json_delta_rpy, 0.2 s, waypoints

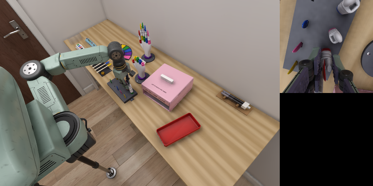R 574 223 843, 0 0 -100, 95 31 0, 17. Base. Camera 360 -337 1495, 28 55 -79, 78 -61 -15

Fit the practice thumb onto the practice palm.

{"arm": {"position": {"x": 0.3, "y": 0.6, "z": 11.0}, "grip": 0.00}, "base": {"forward": 0.0, "left": 0.1, "turn_left": 0.0}}
